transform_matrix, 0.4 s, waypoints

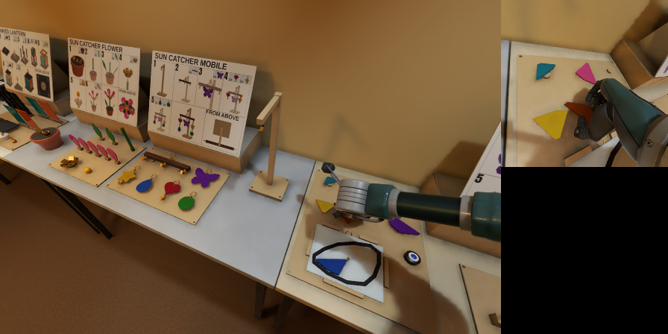R 588 -97 10, 11 15 -98, 76 -65 -1, 21, tips 16 22 106, 17 72 108, 6 43 74, -9 41 65, -21 40 59. Base. Camera 129 30 571, 65 28 -70, 40 -92 0
matrix: 0.641 0.760 0.109 0.588 0.746 -0.650 0.146 -0.097 0.182 -0.013 -0.983 0.010; gripper: 0.021; thumb: 0.016 0.022 0.106; index: 0.017 0.072 0.108; middle: 0.006 0.043 0.074; ring: -0.009 0.041 0.065; little: -0.021 0.040 0.059
base: 0.000 0.000 0.000

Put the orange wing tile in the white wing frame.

matrix: 0.638 0.770 0.000 0.586 0.770 -0.638 0.015 -0.099 0.011 -0.010 -1.000 0.005; ring: -0.010 0.040 0.066; little: -0.021 0.039 0.059
